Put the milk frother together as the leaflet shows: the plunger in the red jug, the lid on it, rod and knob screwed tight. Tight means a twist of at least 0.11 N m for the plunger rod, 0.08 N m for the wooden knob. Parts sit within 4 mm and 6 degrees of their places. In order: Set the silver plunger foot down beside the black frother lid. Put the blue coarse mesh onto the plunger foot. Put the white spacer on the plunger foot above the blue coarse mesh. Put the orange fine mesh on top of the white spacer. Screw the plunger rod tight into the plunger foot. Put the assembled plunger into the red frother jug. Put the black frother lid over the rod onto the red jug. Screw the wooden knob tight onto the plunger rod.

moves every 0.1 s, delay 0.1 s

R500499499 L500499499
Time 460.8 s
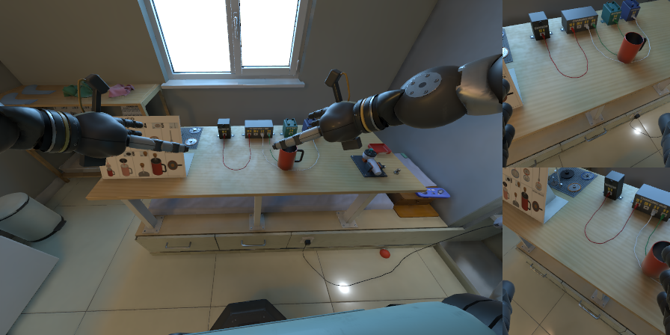C545 R531560341450562560577500564126t500425645i523574647m500574647r477574647e635537279 L445560331537561570590495456126t500576645i523426647m500426647r477426647e357541249

R500497499 L500497499
R500491499e500492501 L500491499e500492501
R500483499e500483500 L500483498e500483500
R500476498e500478501 L501476498e500478501
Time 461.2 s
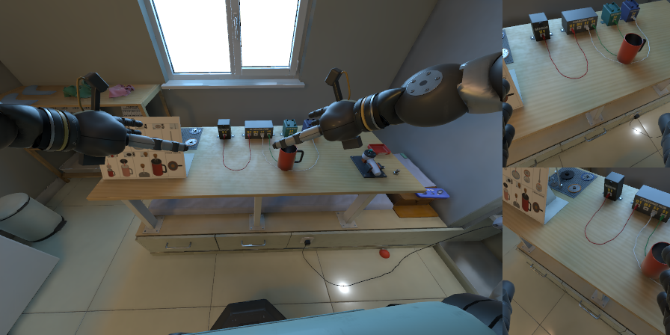C545 R531560341450562560577500564126t500425645i523574647m500574647r477574647e635538279 L445559331537561570590495456126t500576645i523426647m500426647r477426647e357542250

R501472498e499477502 L500473498e501477503
R500474499e499477501 L500474499e501477502
R500481499e500481501 L500480499e500481501
R500480499e500480501 L500479499e500480501
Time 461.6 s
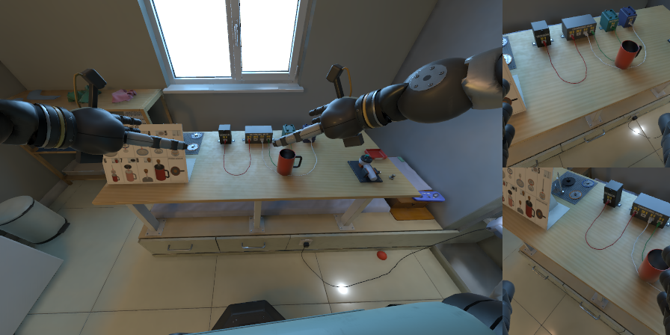C545 R531558341450562560577500564126t500425645i523574647m500574647r477574647e634537279 L445558331537561570590495456126t500576645i523426647m500426647r477426647e358541250

R500478499e500478500 L500478499e500478501
R500479498e500479500 L501479499e500479500
R500485498e501484500 L501486498e499483499
Re501491500 L500493498e499491499
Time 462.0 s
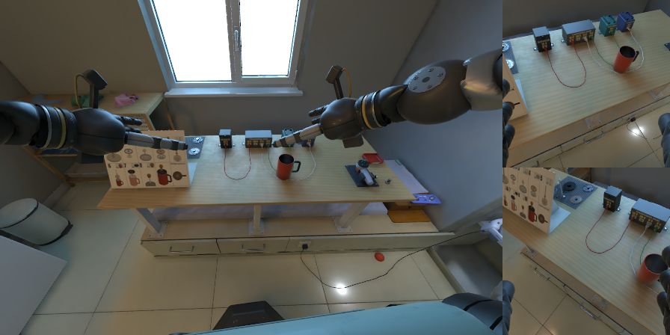C545 R531559341450562560577500564126t500425645i523574647m500574647r477574647e634537279 L445558331537561570590495456126t500576645i523426647m500426647r477426647e358541250

L500499499
hold
hold
hold
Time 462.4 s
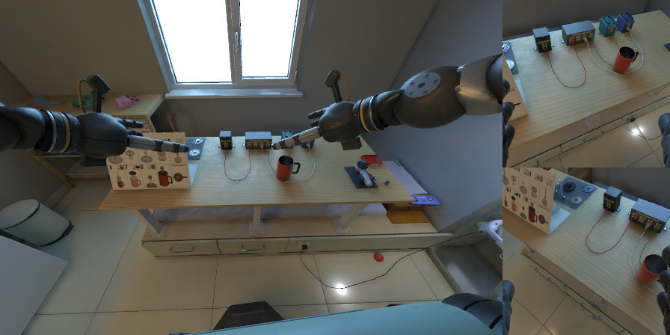C545 R531560341450562560577500564126t500425645i523574647m500574647r477574647e635537279 L445560331537561570590495456126t500576645i523426647m500426647r477426647e357541249

hold
B500502499
B499507496
B499512494
B498516492
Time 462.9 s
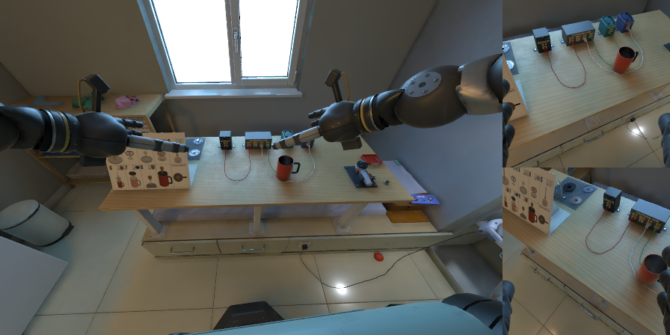C545 R531560341450562560577500564126t500425645i523574647m500574647r477574647e634536279 L445560331537561570590495456126t500576645i523426647m500426647r477426647e356541249

B498521489
B497526486
B497530484
B496534482
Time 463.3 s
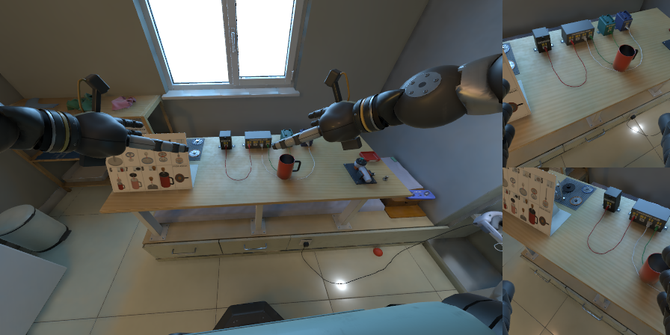C545 R531560341450562560577500564126t500425645i523574647m500574647r477574647e634536279 L445560331537561570590495456126t500576645i523426647m500426647r477426647e357541249

B496539479
B496543477
B496546475
B496550473
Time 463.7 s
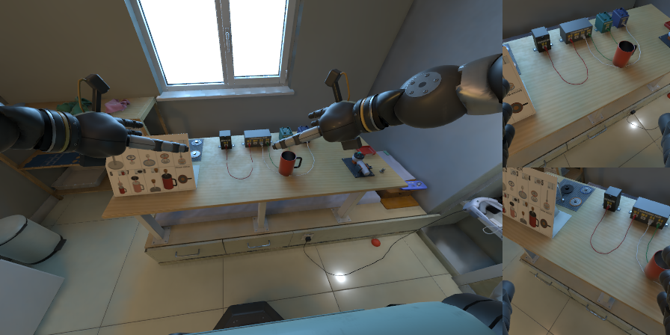C545 R531560341450562560577500564126t500425645i523574647m500574647r477574647e634536279 L445560331537561570590495456126t500576645i523426647m500426647r477426647e357541250

R499499499 B495553472
B495557470
B495560468
B494564466
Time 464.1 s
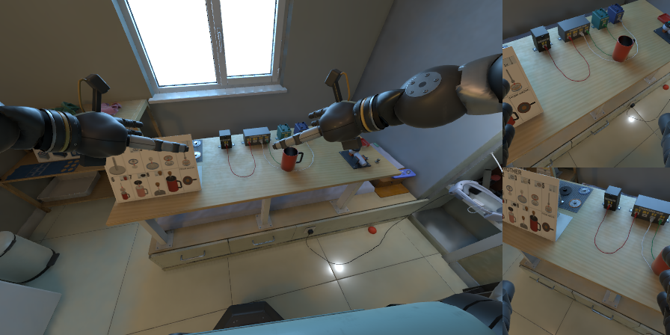C545 R531560341450562560577500564126t500425645i523574647m500574647r477574647e634537279 L445560331537561570590495456126t500576645i523426647m500426647r477426647e357541250

B494565466
B494566465
B494569463
B494571462
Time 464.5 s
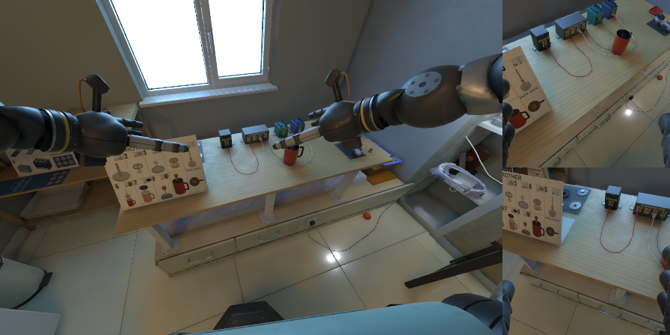C545 R531560341450562560577500564126t500425645i523574647m500574647r477574647e635537279 L445560331537561570590495456126t500576645i523426647m500426647r477426647e357541250

B495572462
B495573461
B494573461
B494574461
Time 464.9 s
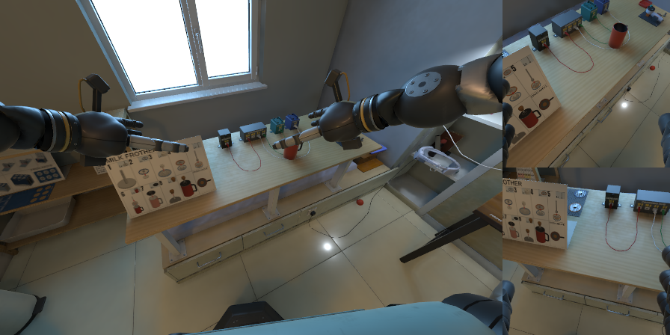C545 R531560341450562560577500564126t500425645i523574647m500574647r477574647e635537279 L445560331537561570590495456126t500576645i523426647m500426647r477426647e357541250

B494574460
B494574460
B494574461
B494572462
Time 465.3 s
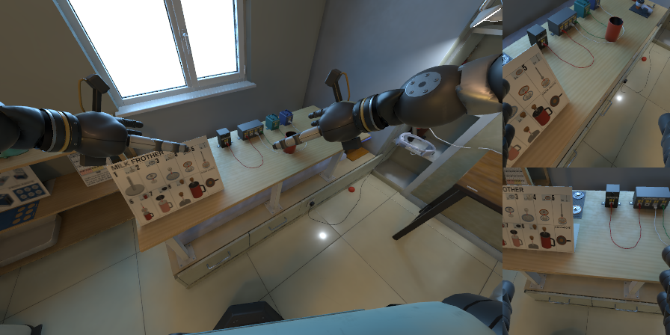C545 R531560341450562560577500564126t500425645i523574647m500574647r477574647e634537279 L445560331537561570590495456126t500576645i523426647m500426647r477426647e357541250

B494573461
B494570462
B494570463
B494566465
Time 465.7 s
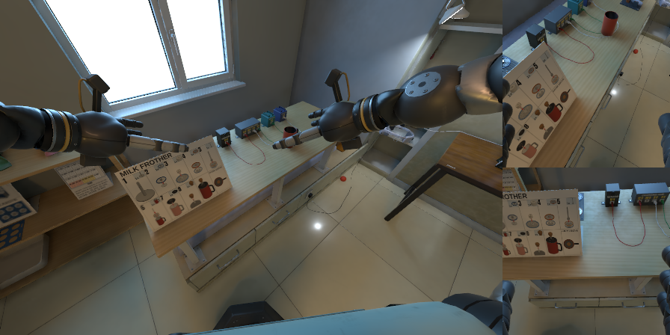C545 R531560341450562560577500564126t500425645i523574647m500574647r477574647e634537279 L445560331537561570590495456126t500576645i523426647m500426647r477426647e357541250

B495564466
B495562467
B495558469
B495556470
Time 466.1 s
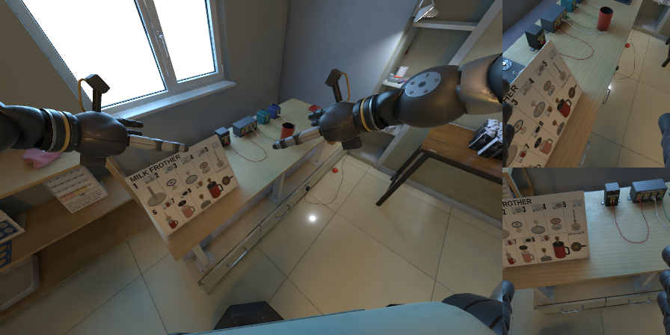C545 R531560341450562560577500564126t500425645i523574647m500574647r477574647e635537279 L445560331537561570590495456126t500576645i523426647m500426647r477426647e358541250

B495553472
B495549474
B496545476
B496541478
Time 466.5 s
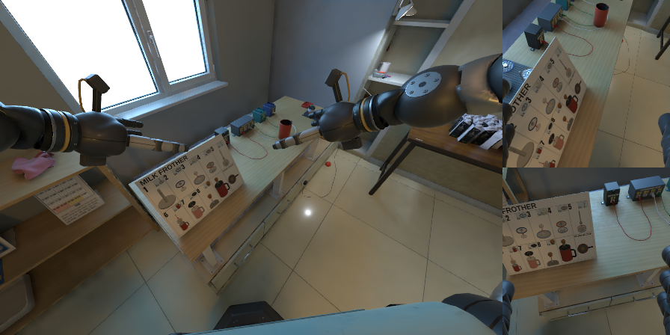C545 R531560341450562560577500564126t500425645i523574647m500574647r477574647e635537279 L445560331537561570590495456126t500576645i523426647m500426647r477426647e358541250

B496537480
B497533482
B497528485
B497523488
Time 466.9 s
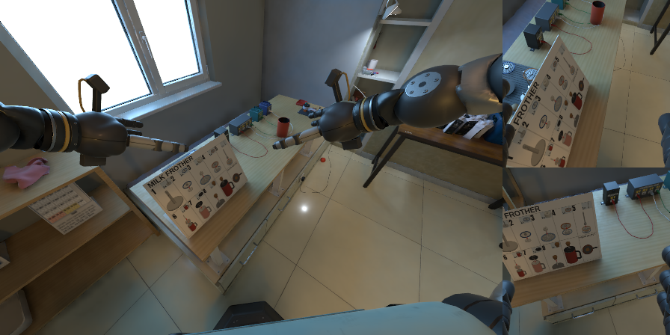C545 R531560341450562560577500564126t500425645i523574647m500574647r477574647e635537279 L445560331537561570590495456126t500576645i523426647m500426647r477426647e358541250

B498519490
B499515492
B499510495
B499505497
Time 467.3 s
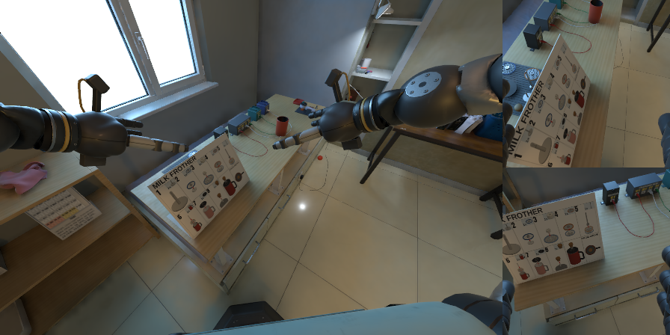C545 R531560341450562560577500564126t500425645i523574647m500574647r477574647e635537279 L445560331537561570590495456126t500576645i523426647m500426647r477426647e358541250

B500503497
B499506494
B498512488
B497520481
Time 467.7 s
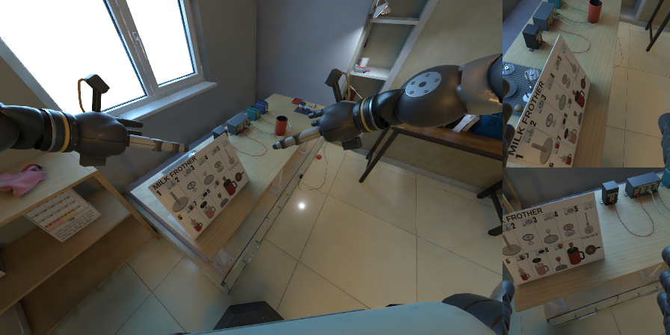C545 R531560341450562560577500564126t500425645i523574647m500574647r477574647e634537279 L445560331537561570590495456126t500576645i523426647m500426647r477426647e357541249

B497527475
B496533469
B496538464
B495543458
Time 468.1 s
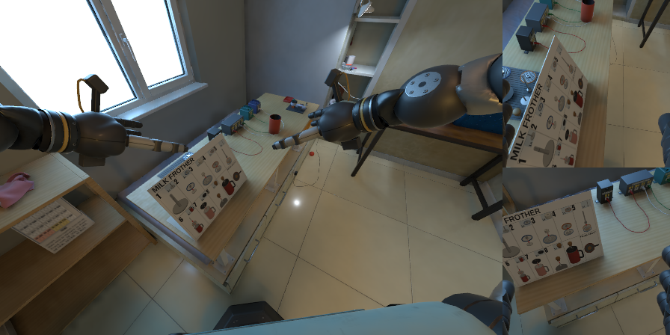C545 R531560341450562560577500564126t500425645i523574647m500574647r477574647e634536279 L445560331537561570590495456126t500576645i523426647m500426647r477426647e357541249

B495549452
B495553448
B495559444
B494561442
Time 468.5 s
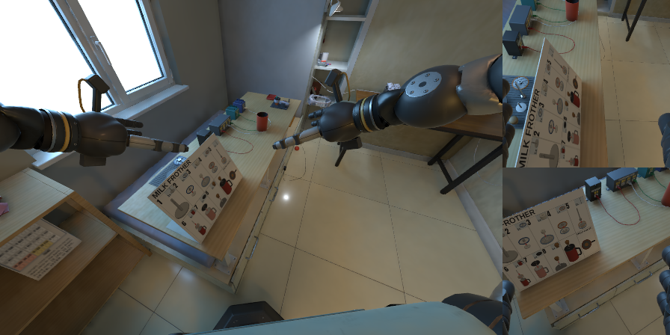C545 R531560341450562560577500564126t500425645i523574647m500574647r477574647e634537279 L445560331537561570590495456126t500576645i523426647m500426647r477426647e356541250

B494565438
B494567435
B494570432
B494571431
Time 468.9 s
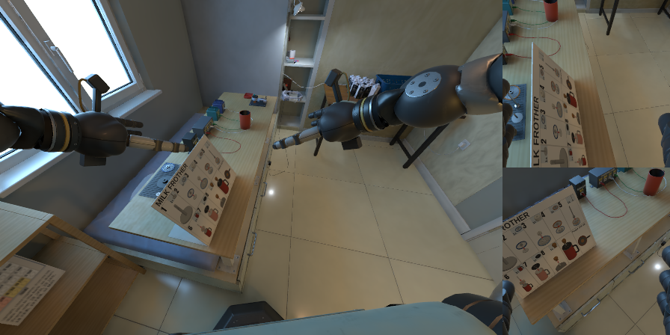C545 R531560341450562560577500564126t500425645i523574647m500574647r477574647e634537279 L445560331537561570590495456126t500576645i523426647m500426647r477426647e357541250

B494573430
B494572431
B494572431
B494570433
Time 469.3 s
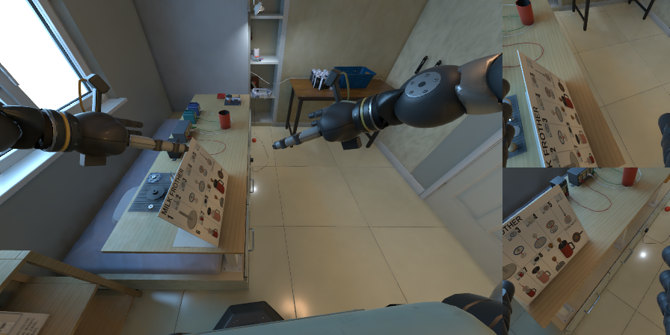C545 R531560342450562560577500564126t500425645i523574647m500574647r477574647e634537279 L445560331537561570590495456126t500576645i523426647m500426647r477426647e357541250

B494570433
B495568434
B495565437
B494562441
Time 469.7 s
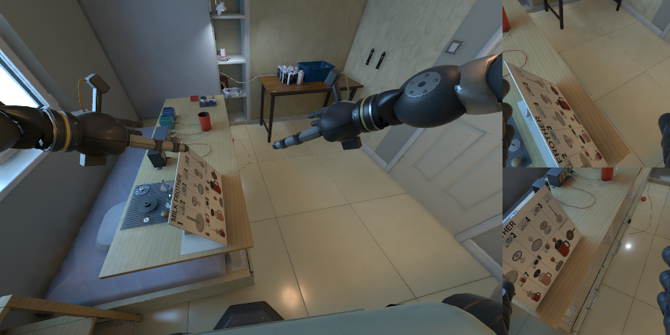C545 R531560342450562560577500564126t500425645i523574647m500574647r477574647e635537279 L445560331537561570590495456126t500576645i523426647m500426647r477426647e357541250

B494556446
B495552450
B495547454
B495543458
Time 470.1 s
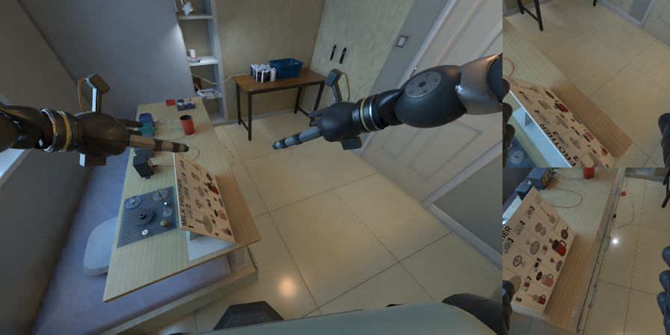C545 R531560341450562560577500564126t500425645i523574647m500574647r477574647e635537279 L445560331537561570590495456126t500576645i523426647m500426647r477426647e358541250

B496537464
B497532470
B497525476
B497518482
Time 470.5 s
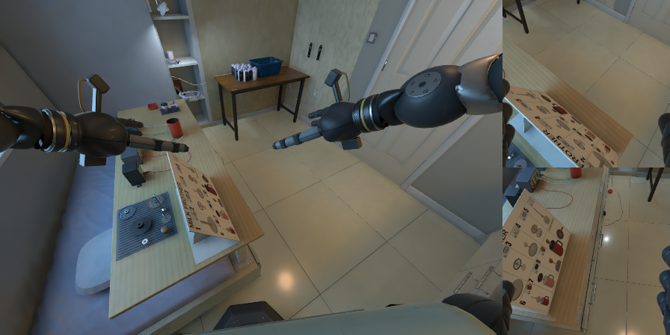C545 R531560341450562560577500564126t500425645i523574647m500574647r477574647e635537279 L445560331537561570590495456126t500576645i523426647m500426647r477426647e358541250

B498512488
hold
hold
hold
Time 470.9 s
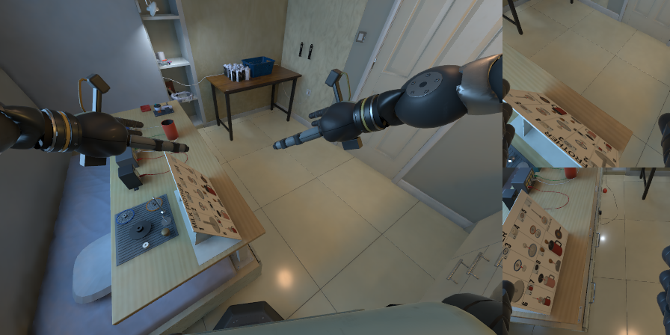C545 R531560341450562560577500564126t500425645i523574647m500574647r477574647e635537279 L445560331537561570590495456126t500576645i523426647m500426647r477426647e358541250

hold
hold
hold
Li500499500r500499500
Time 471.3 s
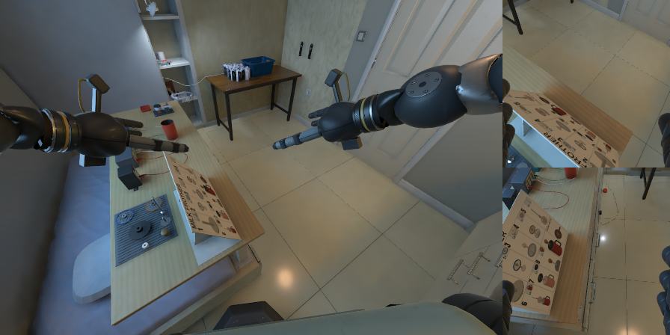C545 R531560341450562560577500564126t500425645i523574647m500574647r477574647e634537279 L445560331537561570590495456126t500576645i523426647m500426647r477426647e357541249

Li500493497r500493497
Li500486493r500486493
Li500482490r500482490
Li500480487r500480487
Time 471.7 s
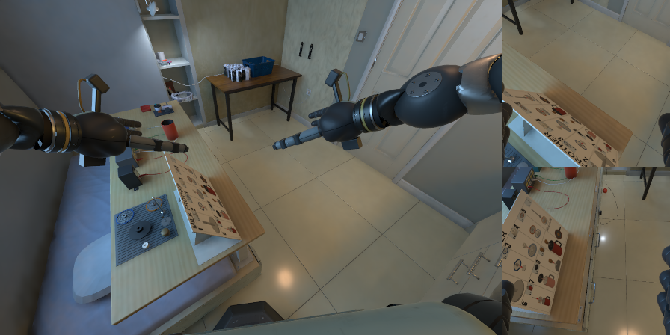C545 R531560341450562560577500564126t500425645i523574647m500574647r477574647e635537279 L445560331537561570590495456126t500576645i523419644m500426647r477419644e357541250

Li500485490r500485490
Li500491492r500491492
hold
Li500497498r500497498
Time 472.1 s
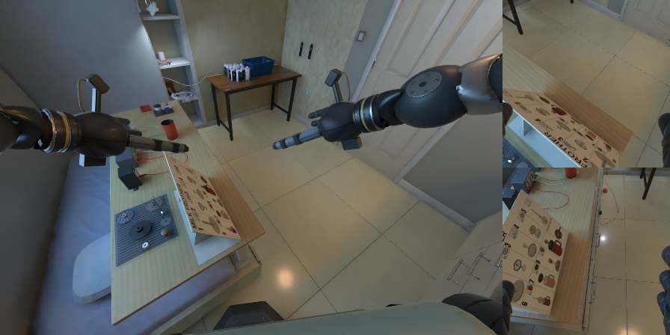C545 R531560341450562560577500564126t500425645i523574647m500574647r477574647e635537279 L445560331537561570590495456126t500576645i523399631m500426647r477399631e357541250

L497503499499499500500t500497500i500497497m500503500r500497497
L488511498497496500500t500494500m500506500
L479520497494492500500t500491500m500509500
L471528496492489499500t500490500m500510500
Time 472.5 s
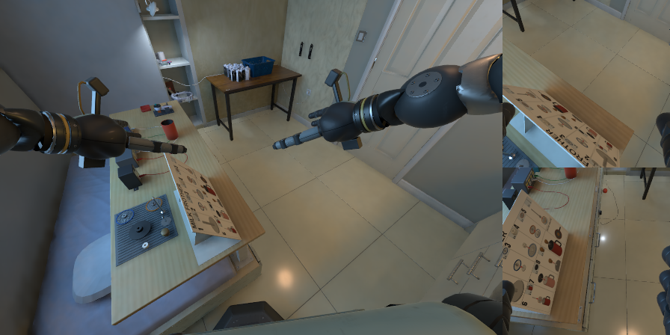C545 R531560341450562560577500564126t500425645i523574647m500574647r477574647e634537279 L443562331535563569591494459125t500573645i523398630m500430647r477398630e357542248

L465533496491486499500t500490500m500510500
L463536496490485500500t500492500m500510500
L464535496491485501500t500494500m500511500
L464535496492485501500t500494500m500511500
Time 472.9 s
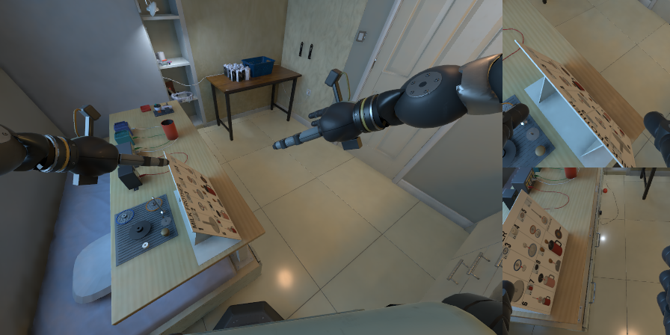C545 R531560341450562560577500564126t500425645i523574647m500574647r477574647e635537279 L428576329523572566597489478101t500561646i523398629m500442647r477398629e355546242

L465535496493484501500t500494499m500511499
L466538497493483501500t500493499m500511494
L469540499494483501500t500492500m500511490
L473542501495483502500t500491500m500511487
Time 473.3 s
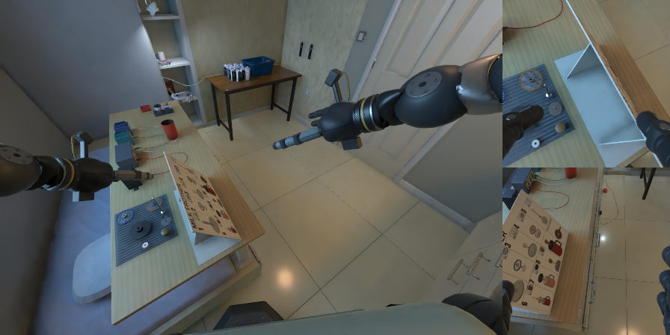C545 R531560341450562560577500564126t500425645i523574647m500574647r477574647e635537279 L413593328507579561599489503080t500554645i523398629m500457645r477398629e354549238

L478543503496483502500t500491496m500510489
L483547506496483502500t500491493m500510494
L487549509497483503500t500491490m500510497e504509531
L493548511498484503500t500491488m500510499
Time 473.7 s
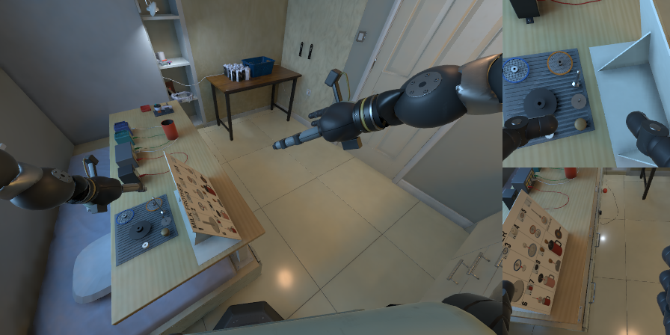C545 R531560341450562560577500564126t500425645i523574647m500574647r477574647e635537279 L402612330490583554595492529055t500544642i523398629m500471631r477398629e355553243

L498549512499484503500t500491490m500505500
L502549513499485503500t500491493m500505500e515509547
L504549514500486503500t500492497e518505548
L504548515501486503500t500493500e524504549
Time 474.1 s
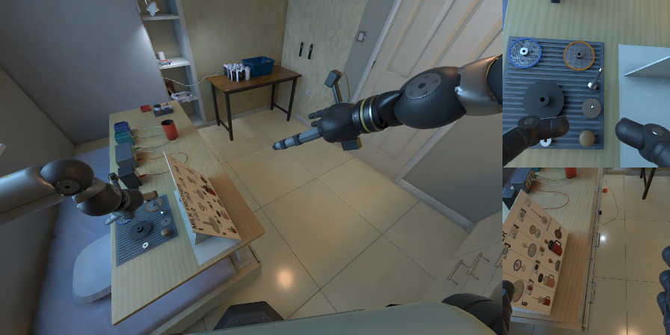C545 R531560341450562560577500564126t500425645i523574647m500574647r477574647e635537279 L400635335475584548586497551034t500532629i523398629m500479631r477398629e360558259

L505548513501487503500t500494501e526511546
L504542512501490503500t500494501
L503537508501493502500t500495500
L502528505t500495500
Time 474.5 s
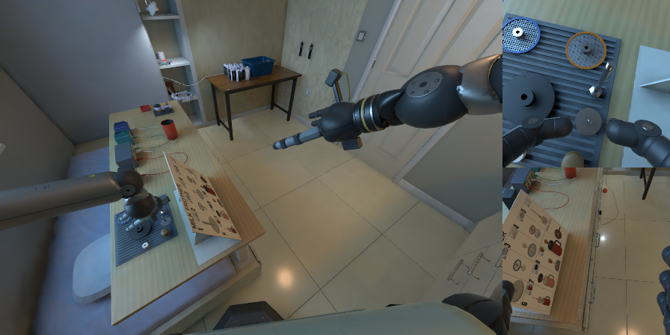C545 R531560341450562560577500564126t500425645i523574647m500574647r477574647e634536278 L401655341463583542575500566025t500524629i523398629m500482630r477398629e370563278

L501518502t500499499i500501501m500503499r500501501
L500507500i500499500m500501500r500499500
Lt500500499
L501499499500500500500t500499500m500499500
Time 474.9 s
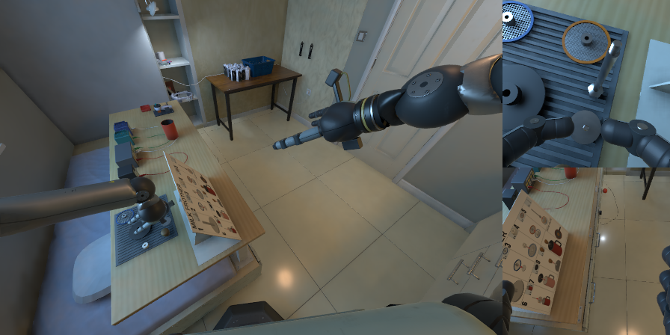C545 R531560341450562560577500564126t500425645i523574647m500574647r477574647e635536278 L401664343461582542573500568020t500521629i523397629m500483630r477397629e373567281

hold
Lm500499500
Lt500499500
hold
L500498498
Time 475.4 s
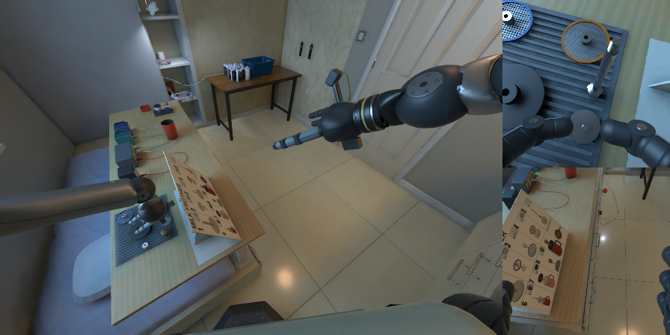C545 R531560341450562560577500564126t500425645i523574647m500574647r477574647e635536278 L402664343461582542573500568020t500520629i523399630m500482630r477399630e373568281

hold
hold
hold
L500509500499502501500
L500519500498505502500
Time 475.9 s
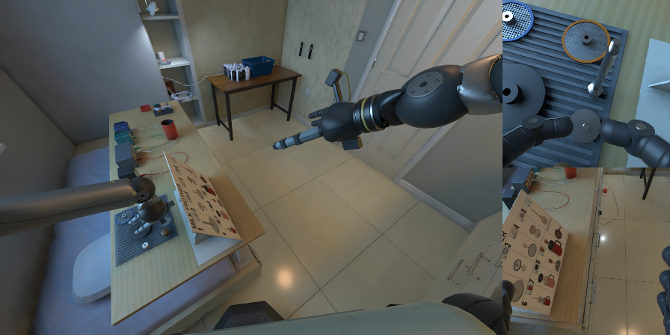C545 R531560341450562560577500564126t500425645i523574647m500574647r477574647e635536278 L402664342461582542573500568020t500520629i523399630m500482630r477399630e373567281

L500522499499504502500
L500520499
L499515499
L500510499
